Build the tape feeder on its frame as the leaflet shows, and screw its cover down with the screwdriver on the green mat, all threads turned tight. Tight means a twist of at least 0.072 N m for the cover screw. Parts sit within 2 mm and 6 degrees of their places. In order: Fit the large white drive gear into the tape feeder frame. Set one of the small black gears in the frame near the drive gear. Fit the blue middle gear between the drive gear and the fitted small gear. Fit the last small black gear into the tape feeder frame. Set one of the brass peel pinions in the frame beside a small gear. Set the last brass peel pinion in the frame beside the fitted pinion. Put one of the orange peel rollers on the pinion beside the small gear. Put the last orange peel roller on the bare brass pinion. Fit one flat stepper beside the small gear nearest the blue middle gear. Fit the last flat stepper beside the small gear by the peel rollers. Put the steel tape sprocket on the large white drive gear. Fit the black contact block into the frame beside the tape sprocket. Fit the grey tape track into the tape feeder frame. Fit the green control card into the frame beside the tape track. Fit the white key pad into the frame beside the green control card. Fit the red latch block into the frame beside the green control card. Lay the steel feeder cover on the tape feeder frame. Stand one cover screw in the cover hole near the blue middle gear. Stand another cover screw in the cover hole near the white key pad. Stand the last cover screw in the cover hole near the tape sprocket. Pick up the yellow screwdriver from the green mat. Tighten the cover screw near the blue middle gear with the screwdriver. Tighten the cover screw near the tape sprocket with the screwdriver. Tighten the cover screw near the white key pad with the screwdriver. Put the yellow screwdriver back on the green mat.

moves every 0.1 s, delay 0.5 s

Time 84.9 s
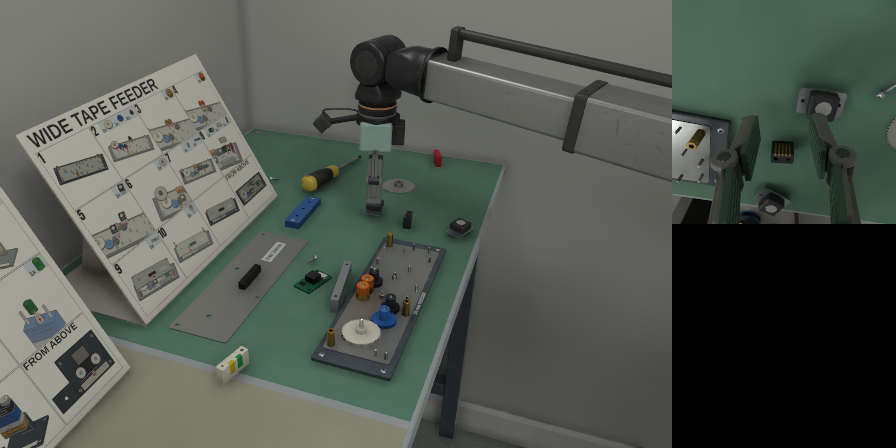C530 R519625497500600500514500599040e538569480

hold
hold
hold
hold
R500502499
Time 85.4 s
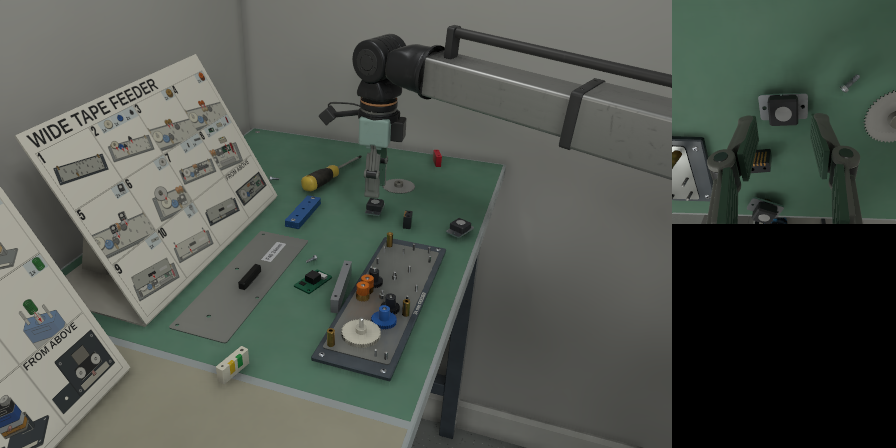C530 R520627505500600499528501596043e539571489

R500505499
R500509499
R500513500501500499500
R500515500
R500515500
R500512500
R500508500
hold
R500502500
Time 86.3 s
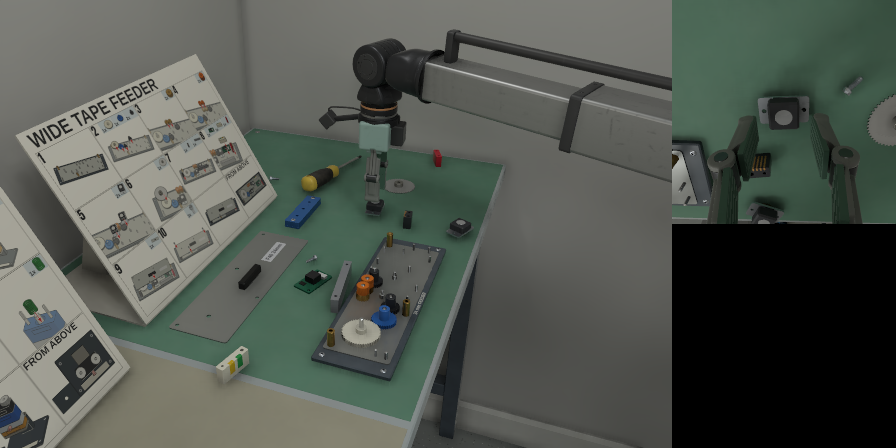C530 R520629505500600500528500596043e539573488

R500501500500499500480
hold
hold
hold
hold
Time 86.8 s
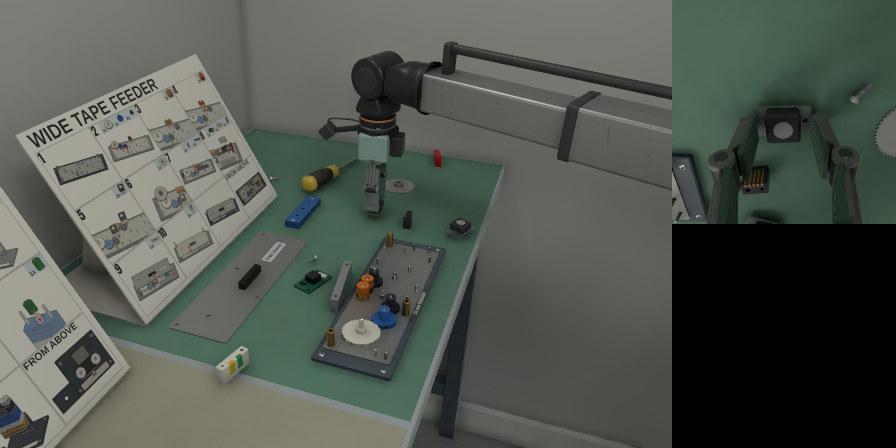C530 R520634505500600500528500596043e538577488

R500500500500500500492
hold
hold
R500496500
R500490500
